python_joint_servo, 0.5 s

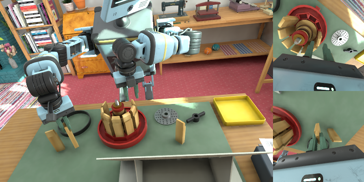R joints 133 11 -102 36 -75 95 -12, 684 -188 155, 0 0 -100, 60 -80 0, 10. L joints 132 17 -85 78 -80 101 -98, 554 66 187, 0 0 -100, -33 94 0, 30. Torso joints 376. Base. Camera 1116 170 644, -79 -11 -60, -6 99 -12
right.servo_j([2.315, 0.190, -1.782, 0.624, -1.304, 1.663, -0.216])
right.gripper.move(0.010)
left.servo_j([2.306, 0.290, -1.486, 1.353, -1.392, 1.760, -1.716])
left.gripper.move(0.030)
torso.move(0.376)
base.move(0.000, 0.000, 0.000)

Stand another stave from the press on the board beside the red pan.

right.servo_j([2.315, 0.191, -1.781, 0.629, -1.304, 1.661, -0.215])
right.gripper.move(0.000)
left.servo_j([2.268, 0.302, -1.502, 1.385, -1.418, 1.725, -1.699])
